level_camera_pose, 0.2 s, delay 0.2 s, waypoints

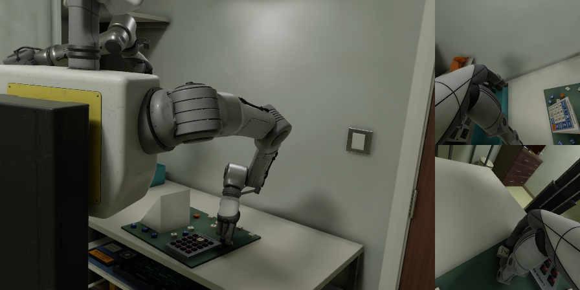R 80 596 1281, 0 100 0, -22 0 -97, 14, tips 16 29 122, 18 72 124, 7 47 80, -11 44 72. L -253 128 1415, 0 100 0, -32 0 -95, 104, tips 9 10 133, 25 -112 135, 6 -113 135, -11 -113 131. Base. Camera 621, 1 20 98, 100 -7 0
R520649570500600500478500403014t500500500i500500500m500500500r500500500 L437532604500600500468500405104t500500500i500500500m500500500r500500500 B500500500

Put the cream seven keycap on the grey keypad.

R520650570500600500479500402008t500503500i501495499m500500499r500500498
